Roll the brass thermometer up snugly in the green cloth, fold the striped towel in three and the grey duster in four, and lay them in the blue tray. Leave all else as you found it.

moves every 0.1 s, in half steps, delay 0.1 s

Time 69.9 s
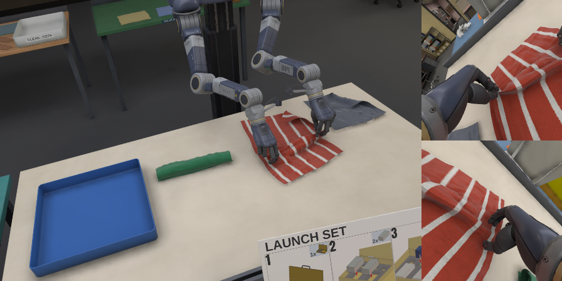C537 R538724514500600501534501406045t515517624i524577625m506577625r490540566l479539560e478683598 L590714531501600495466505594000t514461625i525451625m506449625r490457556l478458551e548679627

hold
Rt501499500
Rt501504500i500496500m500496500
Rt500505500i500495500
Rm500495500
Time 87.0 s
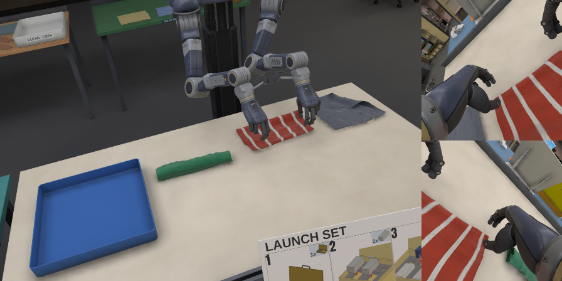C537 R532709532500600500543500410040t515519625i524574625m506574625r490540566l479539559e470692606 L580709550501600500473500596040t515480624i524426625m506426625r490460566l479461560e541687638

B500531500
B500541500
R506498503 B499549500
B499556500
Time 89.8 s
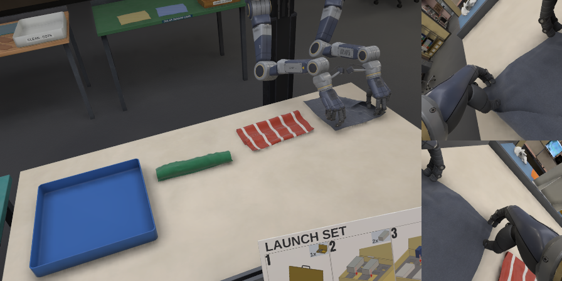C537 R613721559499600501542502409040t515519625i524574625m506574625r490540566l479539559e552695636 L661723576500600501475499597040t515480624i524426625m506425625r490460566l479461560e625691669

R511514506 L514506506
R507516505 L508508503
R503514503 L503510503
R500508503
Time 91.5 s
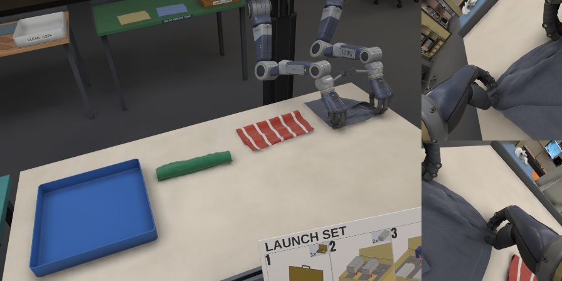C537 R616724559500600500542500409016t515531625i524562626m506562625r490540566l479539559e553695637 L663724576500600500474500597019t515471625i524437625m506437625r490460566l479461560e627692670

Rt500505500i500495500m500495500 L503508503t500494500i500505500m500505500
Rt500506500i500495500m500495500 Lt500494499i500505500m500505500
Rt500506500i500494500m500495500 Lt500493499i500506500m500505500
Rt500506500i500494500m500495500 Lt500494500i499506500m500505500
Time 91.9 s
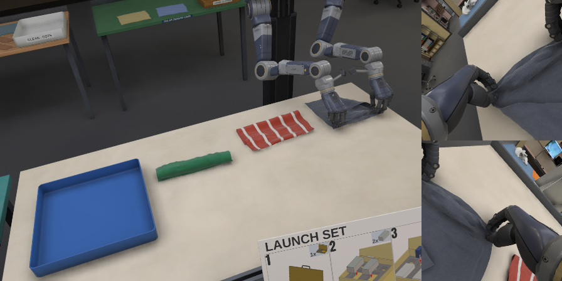C537 R616724559500600500542500409005t515536625i524557626m506557625r490540566l479539559e553695637 L663724576500600500475500597007t515465625i524443626m506443625r490460566l479461560e627692669

Rt500508500i500493500m500495500 Li500506500m500505500
Rt500506499i500493498m500494499 L500508506503500500500t500496500i500506500m500505500
Rt500504498i499493498m500493499 Lt500493499i500507498m500506499
Rt500505498i499496499m500495499 Lt500494499m500504499
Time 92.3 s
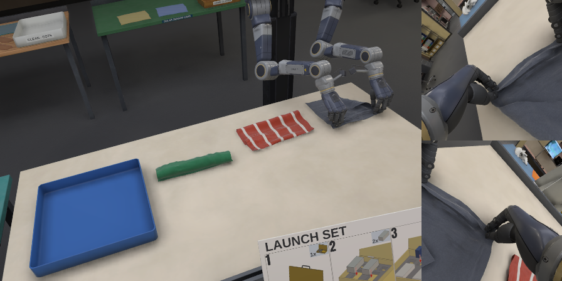C537 R616724559500600500542500409000t515537626i525550626m507553626r490540566l479539559e553695637 L663724576500600500474500597000t515462625i525448626m506447626r490460566l479461560e627692669

Rt501514497i498496499m499496498r500500499 Lt500490497i498504499m500504498r500500499
Rt502520495i498494498m499495497r500500497l500501498 Lt501483495i497506498m499507497r500500497l500500498
Rt502523493i497491497m499493496l501500497 Lt501479493i497508497m499509495
Rt502522492r500500497 Lr500500497l501500497
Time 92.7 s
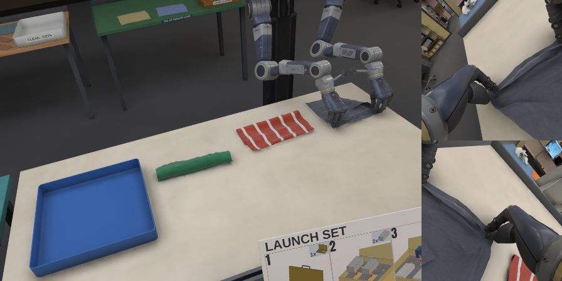C537 R616724559499600500542501409000t514537626i524550626m507552626r490540564l479539558e553695637 L663724576500600500474500597000t515462626i524450626m507448626r490460564l479461559e627692669

Rr500500497l501501497 Lr500500497l501499497
Rr500500497l501500497 Lr500500497
Rr500500497 Lr500500497l500500498
Rr500500497l500500498 Lr500500497l500500498
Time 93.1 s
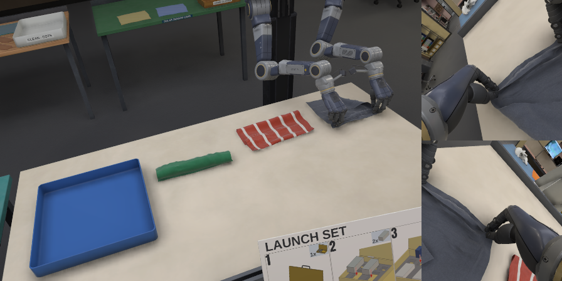C537 R616724559500600500542500409000t514539626i524549625m507551626r490540561l479539555e553695637 L663724576500600501474499597000t515461626i525450626m507448626r490460561l479460555e627692669

Rl500500498 Ll500500498
Rr500501498l500501498 Lr500499497l500499498
Ll500499498
Rr499501499l500501499
Rr499501499 Lr499499499l500499499
Rl500501499 Ll500499499
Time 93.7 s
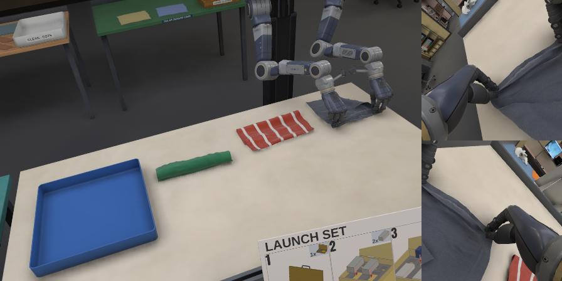C537 R616724559500600500542500409000t514539626i524549625m507551626r490541557l479541552e553695637 L663724576500600501474499597000t515461626i525450626m507448626r490459557l478459552e627692669

Rr500501499l500501499 Lr499498499
Rr500501499
Rr500502499
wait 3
R496494504500500500500 L501494504499500499500
R495476507496500498500 L500476506496500498500
R495454507492500497500 L498452507492500497500e489496502
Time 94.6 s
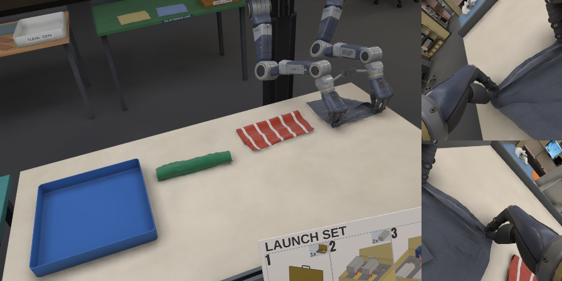C537 R616723559500600500542500409000t514539626i524549625m507551626r490543556l478541551e553695637 L663724577500600500474500597000t515461626i525450626m507448626r490457556l478458551e626692670

R494438508490500498500 L498436510490500495500e486494499
R494438508490500498500 L498438510490500495500e490494498
R498448507492500497500 L501450507492500497500
R500470503 L501472504
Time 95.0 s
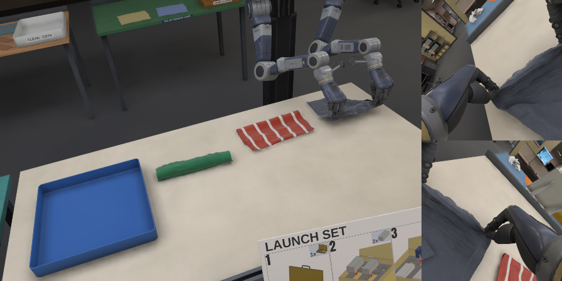C537 R615712560502600494542493410000t514540625i524549625m507551626r490543556l478541551e552696637 L663712578503600493474507596000t516461626i525450626m507448626r490457556l478458551e624691670

hold
L501498501
hold
hold
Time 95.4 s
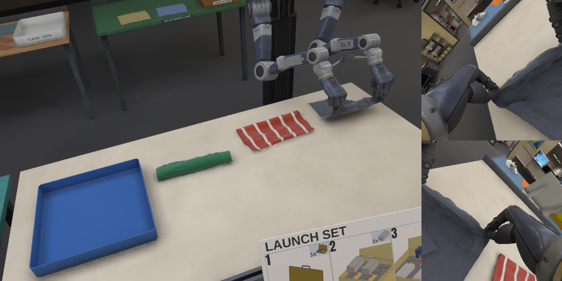C537 R615708560503600492542491410000t514540625i524549625m507551626r490543556l478541551e552695637 L663709578503600492475509596000t516461626i525450626m507448626r490457556l478458551e624691670

hold
R498466504493500498500 L501466504493500498500
R497432506485502495500 L500432506486502497500
R495408510480502494500 L500410508480502494500
R495398510480500494500 L500400508479502492500
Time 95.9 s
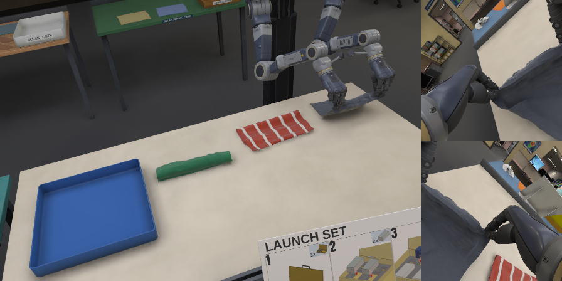C537 R615701561505599486541486410000t514540625i524549625m507551626r490543556l478541551e552695637 L663701578504599487475514596000t516461626i525450626m507448626r490457556l478458551e623691670

R497396508480502494500e500480473 L500396508479502492500e487478480
R497398508480502494500 L501396507480500494500
R495406507480502494500 L501406507482500492500
R495422507483500494500m499493496 L504422507485502492500
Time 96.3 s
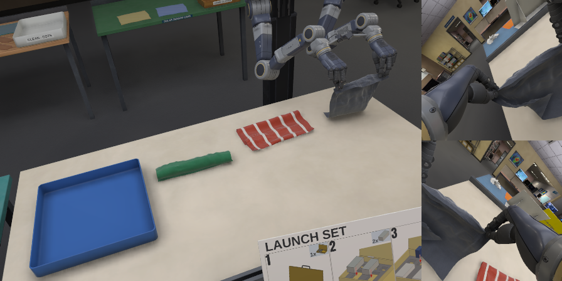C537 R614679562509595472539470413000t514540625i524549625m507551626r490543556l478541551e553691632 L663679579509595471477530593000t516461626i525450626m507448626r490457556l478458551e621687667

R498454504 L504454504492502497500
R500484503497500500500 L503484503497500500500
hold
hold
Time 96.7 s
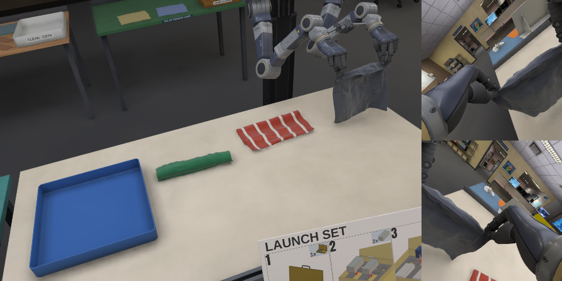C537 R614668563512593464538463415000t514540625i524549625m507551625r490543556l478541551e554689629 L663668579512593464479537590000t516461626i525450626m507448626r490457556l478458551e620684664

hold
R499500501
hold
hold
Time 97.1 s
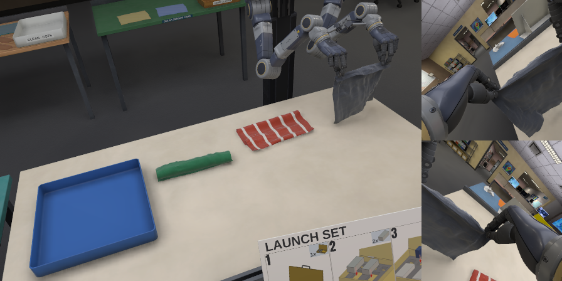C537 R614668563512593464538462415000t514540625i524549625m507551625r490543556l478541551e554689629 L663668579512593464479537590000t516461626i525450626m507448626r490457556l478458551e620684664

hold
hold
hold
hold
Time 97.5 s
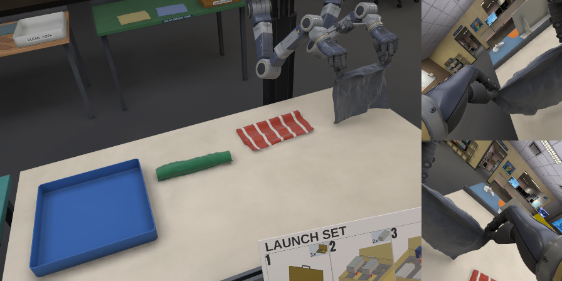C537 R614668563512593464538462415000t514540625i524549625m507551625r490543556l478541551e554689629 L663668579512593464479537590000t516461626i525450626m507448626r490457556l478458551e620684664

hold
hold
hold
hold
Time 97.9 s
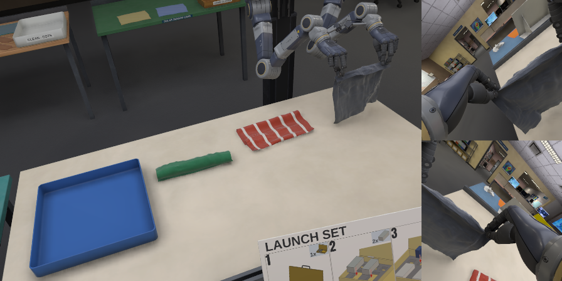C537 R614668563512593464538462415000t514540625i524549625m507551625r490543556l478541551e554689629 L663668579512593464479537590000t516461626i525450626m507448626r490457556l478458551e620684664

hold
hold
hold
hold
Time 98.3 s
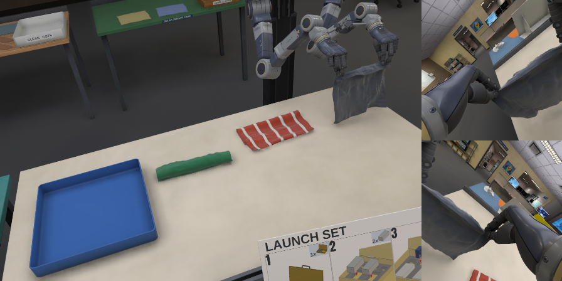C537 R614668563512593464538462415000t514540625i524549625m507551625r490543556l478541551e554689629 L663668579512593464479537590000t516461626i525450626m507448626r490457556l478458551e620684664

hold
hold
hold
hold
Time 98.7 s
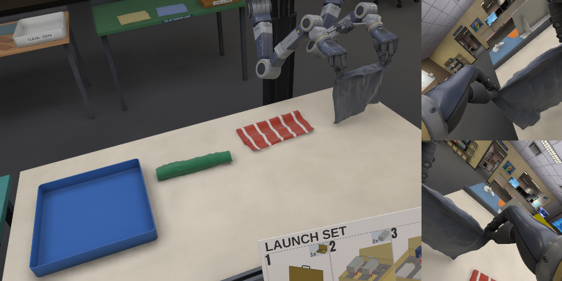C537 R614668563512593464538462415000t514540625i524549625m507551625r490543556l478541551e554689629 L663668579512593464479537590000t516461626i525450626m507448626r490457556l478458551e620684664

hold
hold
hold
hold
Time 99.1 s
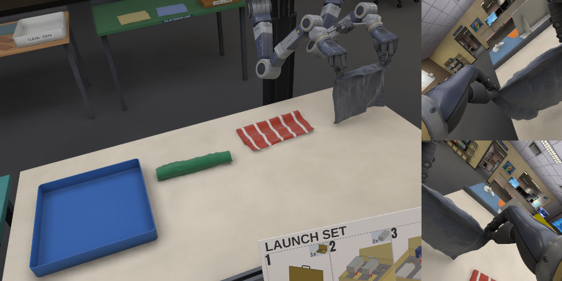C537 R614668563512593464538462415000t514540625i524549625m507551625r490543556l478541551e554689629 L663668579512593464479537590000t516461626i525450626m507448626r490457556l478458551e620684664

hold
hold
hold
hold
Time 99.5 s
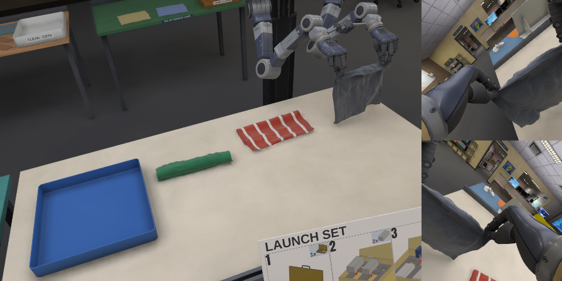C537 R614668563512593464538462415000t514540625i524549625m507551625r490543556l478541551e554689629 L663668579512593464479537590000t516461626i525450626m507448626r490457556l478458551e620684664

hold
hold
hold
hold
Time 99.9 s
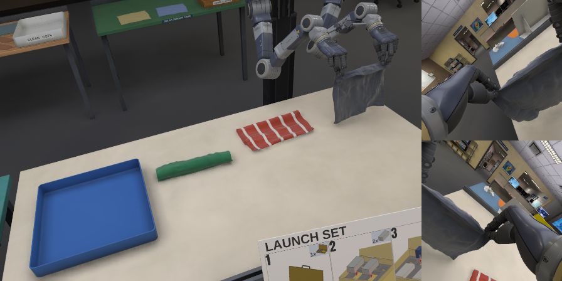C537 R614668563512593464538462415000t514540625i524549625m507551625r490543556l478541551e554689629 L663668579512593464479537590000t516461626i525450626m507448626r490457556l478458551e620684664

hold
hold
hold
R489512529503500500500 L493512531503500500500
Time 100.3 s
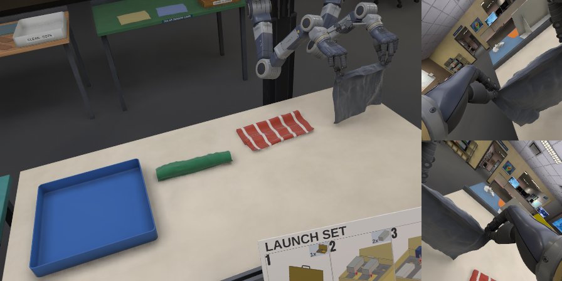C537 R614668563512593464538462415000t514540625i524549625m507551625r490543556l478541551e554689629 L663668579512593464479537590000t516461626i525450626m507448626r490457556l478458551e620684664

R479526557504500502500 L485526560504500502500
R474536573506500503500 L478536574507500502500e492538556
R474544575510502505500 L477544578510500502500e495538562
R474554573513502505500 L478554574513500505500
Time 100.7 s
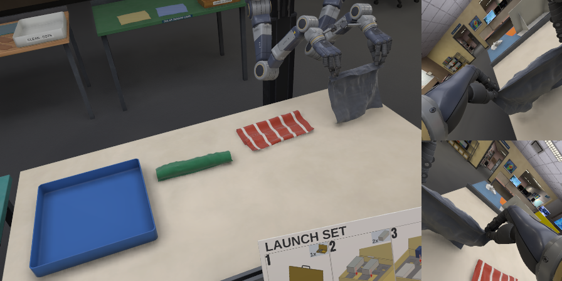C537 R611673573511594466538465415000t514540625i524549625m507551625r490543556l478541551e552694636 L660673589511594467479535591000t516461626i525450626m507448626r490457556l478458551e619690672

R476560568515500505500 L482560569515500505500
R477562564517500506500 L482564566515500505500
R478564561517500506500 L482566566515500505500
R478568561514500506500 L482566563515500505500
